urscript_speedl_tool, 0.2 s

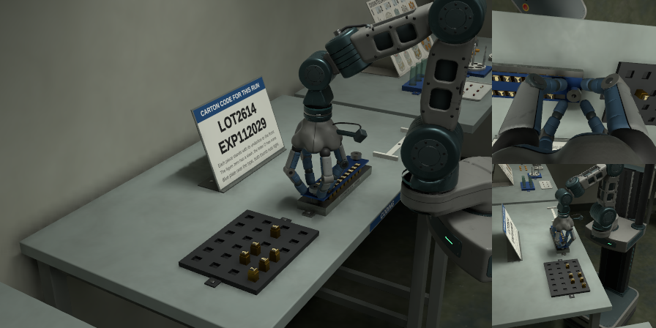R 138 641 1267, 0 100 0, -96 0 -28, 41, tips 0 -30 157, 30 0 158, 0 30 157, -30 0 157. Base. Camera 1604, -1 42 91, 100 3 0

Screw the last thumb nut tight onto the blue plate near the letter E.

speedl(in_tool([0.000, 0.000, 0.000, -0.01, 0.01, -2.02]), a=5)
rq_move(189)
set_thumb([0.000, 0.000, 0.000])
set_index([0.000, 0.000, 0.000])
set_middle([0.000, 0.000, 0.000])
set_ring([0.000, 0.000, 0.000])
set_base([0.000, 0.000, 0.00])
